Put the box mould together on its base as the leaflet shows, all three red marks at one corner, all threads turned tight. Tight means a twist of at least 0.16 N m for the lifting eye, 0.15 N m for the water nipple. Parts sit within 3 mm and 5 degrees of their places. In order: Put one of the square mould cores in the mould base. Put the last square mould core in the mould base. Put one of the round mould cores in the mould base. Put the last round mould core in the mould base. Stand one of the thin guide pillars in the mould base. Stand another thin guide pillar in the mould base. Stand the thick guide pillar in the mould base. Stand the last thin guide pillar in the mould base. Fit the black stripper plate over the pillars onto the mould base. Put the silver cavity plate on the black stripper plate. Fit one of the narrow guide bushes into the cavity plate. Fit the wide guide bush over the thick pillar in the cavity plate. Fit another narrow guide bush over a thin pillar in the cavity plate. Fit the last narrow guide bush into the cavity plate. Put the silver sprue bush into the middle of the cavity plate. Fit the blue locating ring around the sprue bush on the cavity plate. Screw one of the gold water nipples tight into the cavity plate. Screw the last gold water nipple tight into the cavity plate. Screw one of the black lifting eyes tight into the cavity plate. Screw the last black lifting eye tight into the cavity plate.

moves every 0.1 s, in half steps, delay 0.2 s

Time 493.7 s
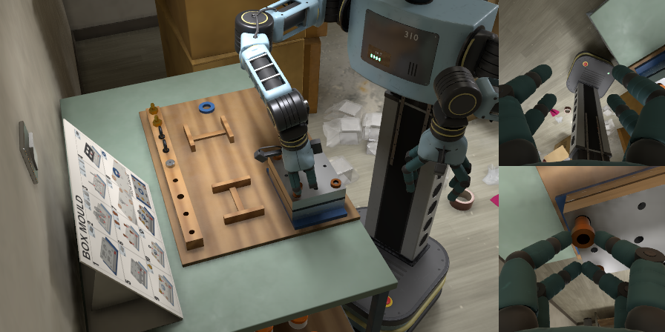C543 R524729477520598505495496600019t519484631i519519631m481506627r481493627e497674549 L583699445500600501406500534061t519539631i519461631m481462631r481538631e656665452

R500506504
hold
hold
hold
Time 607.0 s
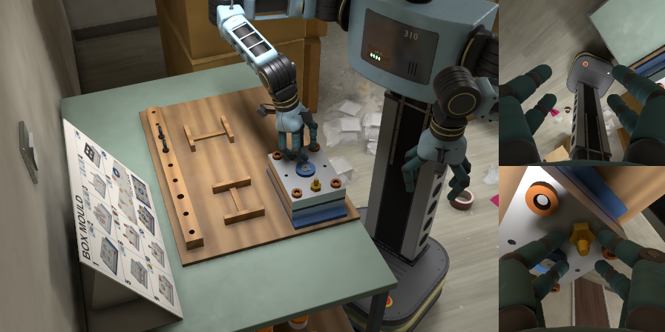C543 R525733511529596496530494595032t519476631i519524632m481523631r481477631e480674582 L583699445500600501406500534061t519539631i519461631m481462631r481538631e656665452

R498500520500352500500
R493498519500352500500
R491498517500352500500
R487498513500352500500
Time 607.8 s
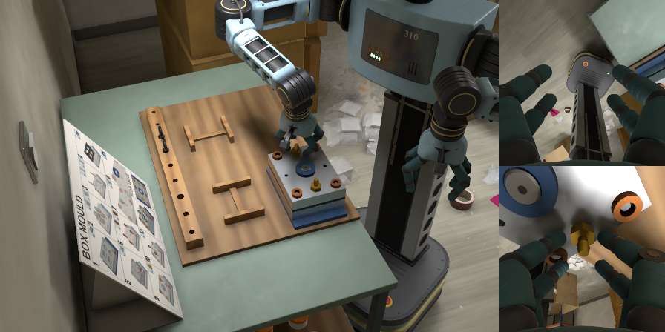C543 R522733516501596529402495521031t519477631i519524632m481523631r481476631e485674567 L583699445500600501406500534061t519539631i519461631m481462631r481538631e656665452

R484498497500352500500e502480500
R485498493500352502500
R487498491500354502500i500498499
R489500489500354500500t500503499i500493498m500495499r500505499
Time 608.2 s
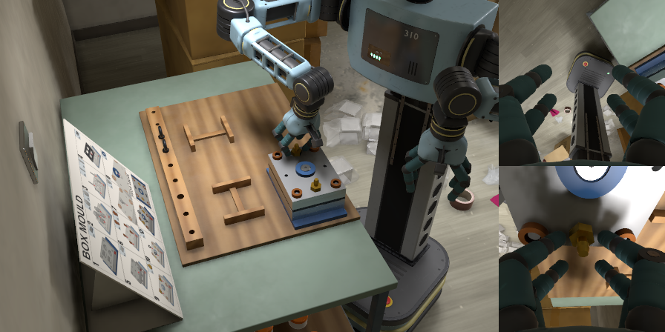C543 R519733516479596521418495442031t519477631i519524632m481523631r481476631e486671566 L583700445500600501406500534061t519539631i519461631m481462631r481538631e656666452

R493500489500358500500t500504500i500494499m500496500r500504500
R497502490500388500500i500495500r500504500
R500500494500424502500t500503501i500497501m500497501r500504501
R500500498t500504501i500501501m500496501r500504501
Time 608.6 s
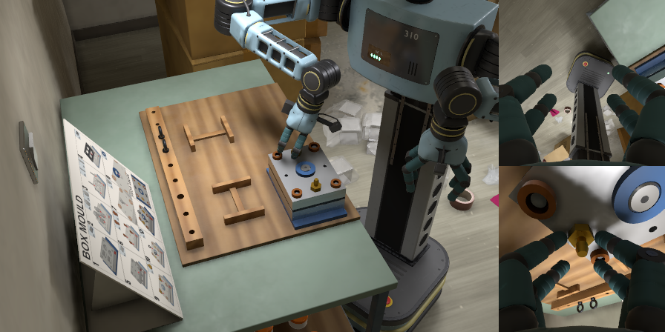C543 R517733513471596499485494401024t519479630i519519630m481520630r481479631e483670572 L583699445500600501406500534061t519539631i519461631m481462631r481538631e656666452

R500500502500492500500t500504500r500504500
R498502506500534500500t500502499i500494498m500496498r500504498
R501502510500574500500t500505497i500488496m500492496r500509496
R503502514500614500500t500508497i500484494m500488495r500512495
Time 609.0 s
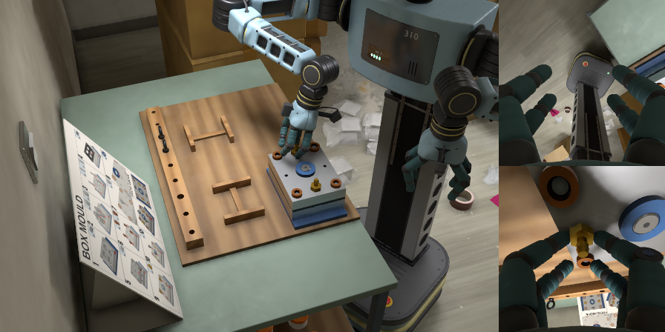C543 R517733512471595493507495400021t519482631i519520632m481516631r481483631e483670573 L583699445500600501406500534061t519539631i519461631m481462631r481538631e656666452

R507500515500638500500t500508497e515506463
R511500517500652500500t500509497i500485495r500507497
R515500515500656502500
R517500511500658502500r500503499
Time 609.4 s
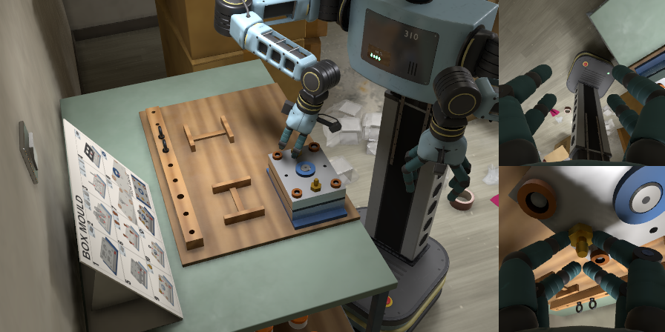C543 R518733515473596511449495414019t518482630i519517631m481507627r481493627e485671567 L583699444500600501406500534061t519539631i519461631m481462631r481538631e656666452

R519500507500658502500
R520500504500658500500
R520500500500658500500
R518500497500658500500e485508533
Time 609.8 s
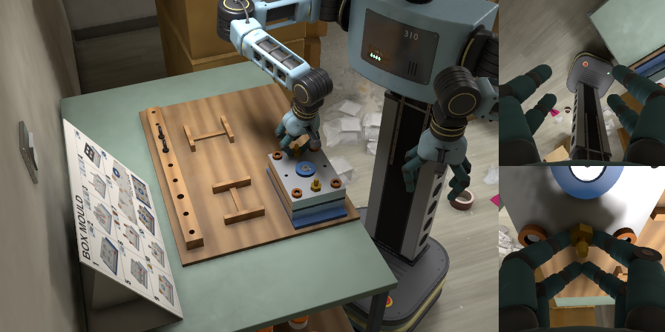C543 R521734516491596528401495485018t518483630i519517631m481507627r481493627e486674566 L583699445500600501406500534061t519539631i519461631m481462631r481538631e656666452

R515500493500658500500e485504537
R513500489500660500500e482502548
R511500485500660500500e480506556
R507500483500660500500e482500558
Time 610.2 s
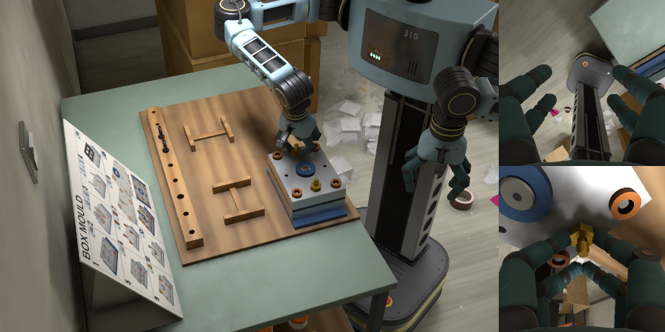C543 R524734515516596525426495567018t518483630i519518631m481507627r481493627e483675572 L583700445500600501406500534061t519539631i519461631m481462631r481538631e656666452

R503500484500658498500e485496559
R499500484500658498500
R493500485500658498500
R491500487500658498500
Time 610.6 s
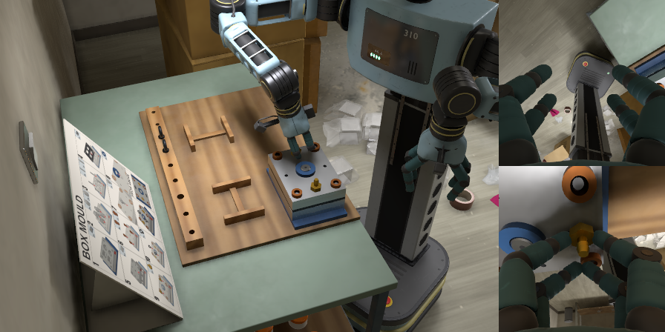C543 R525734512529596503506495600018t518483630i519518631m481507627r481493627e480674582 L583699445500600501406500534061t519539631i519461631m481462631r481538631e656665452

R487500489500660498500
R485500493500660498500
R484500497500660498500e501484508
R484500501500658498500e503480490
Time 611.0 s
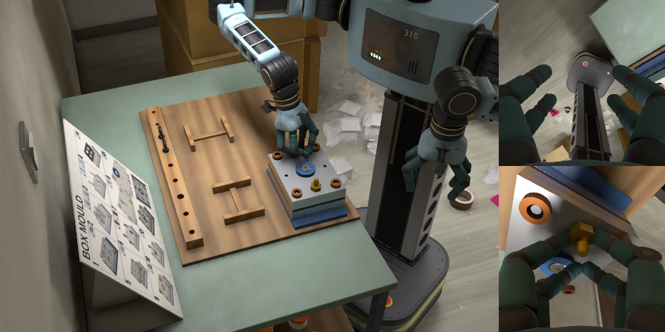C543 R523734509520596479581495558018t518483630i519518631m481507627r481493627e479673589 L583699445500600501406500534061t519539631i519461631m481462631r481538631e656665452

R484500503498650498500e504480478
R488500505498610498500e504486478
R494500504498564500500t501508498i499484494e503496482
R498500502500526500500
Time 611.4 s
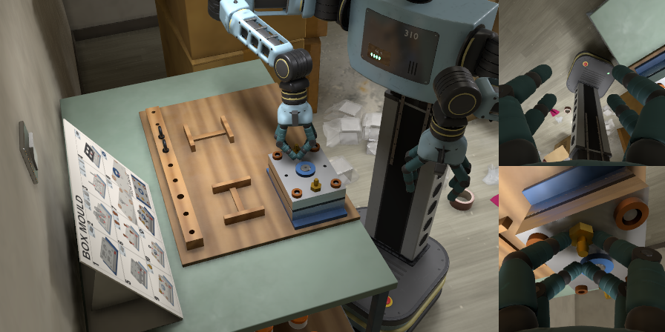C543 R520734509498596471597495477018t518483630i519517631m481507627r481493627e479670587 L583699445500600501406500534061t519539631i519461631m481462631r481538631e656666452

hold
hold
hold
R500502502500496498500t500504499i500492497m500498499r500501499
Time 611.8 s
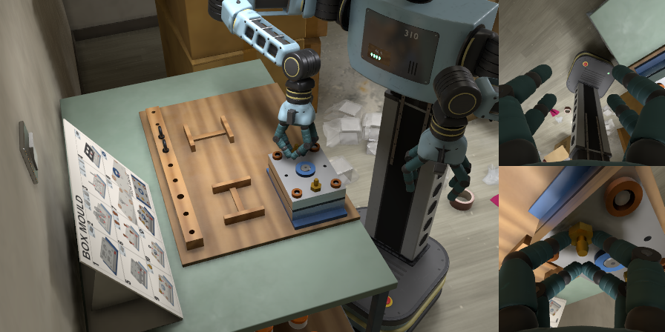C543 R519733509492595471591495460018t518483630i519517631m481507627r481493627e480669586 L583699445500600501406500534061t519539631i519461631m481462631r481538631e656665452

R502502502500490498500t499500500i500499500m500501500r500501500
R504500500500466500500t500498500i500502500m500502500r500498500
R508498499500440500500t500495500i500504500m500504500r500496500
R512498499500404500500t500494500i500506499m500510501r500490501
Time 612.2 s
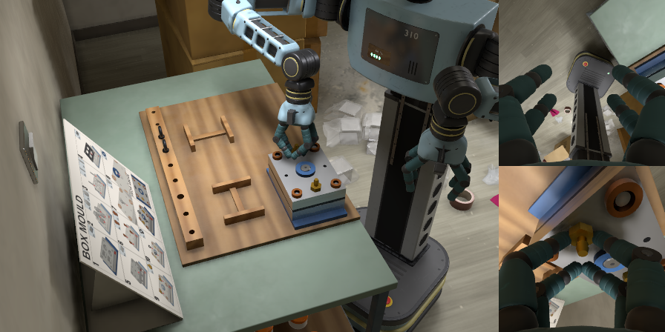C543 R520733509494596471594495465020t518482630i519518632m481508628r481493627e479670587 L583699445500600501406500534061t519539631i519461631m481462631r481538631e656665452

R514498501498378498500t500493501m500512503r500488503
R516498503498362498500t500494501i500503500m500511503r500489503e499508510
R515498507498356498500m500508502r500492502
R515498509498352498500t501496500m500505501r500495501
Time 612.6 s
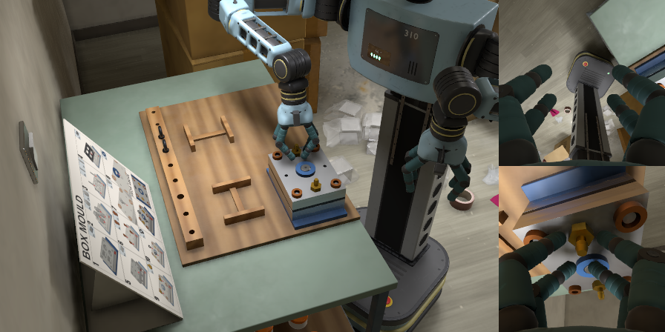C543 R522733509512596474597495524032t518475631i519524631m481518630r481482629e479672590 L583699445500600501406500534061t519539631i519461631m481462631r481538631e656665452

R513498511498352498500t501497501m500503501
R513500513498350498500r500498501
R509500517498350498500t500500501
R508500519500350500500
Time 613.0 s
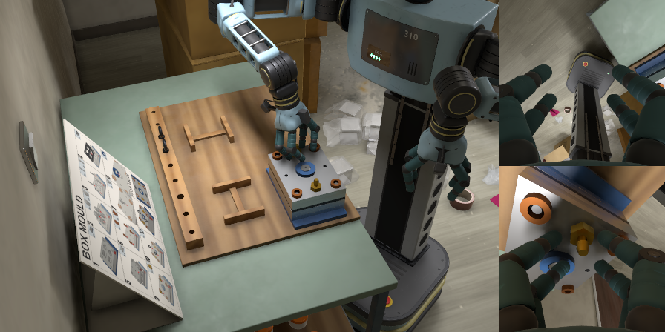C543 R524733510528596491548495587036t519472631i519524631m481523631r481478630e479674586 L583699445500600501406500534061t519539631i519461631m481462631r481538631e656666452

R504500520500352500500t499501500e515506437
R501500518500352500500t499501500e519496434
R497500518500352500500
R493500517500352500500t500501500
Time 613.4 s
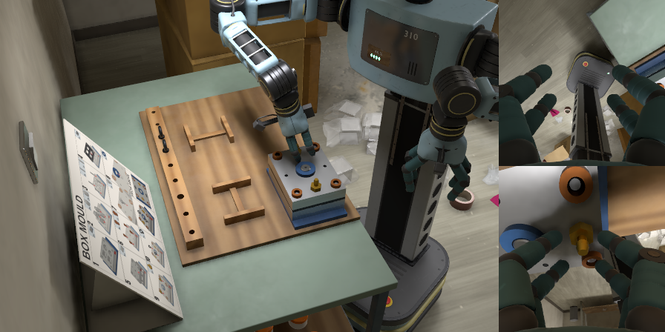C543 R525733514526596514468495595035t519473632i519524631m481523631r481477631e481675576 L583699445500600501406500534061t519539631i519461631m481462631r481538631e656665452

R489500515500352500500t500501499
R485500513500352500500t500501499
R485500509500352500500
R482500505500352500500t500502500
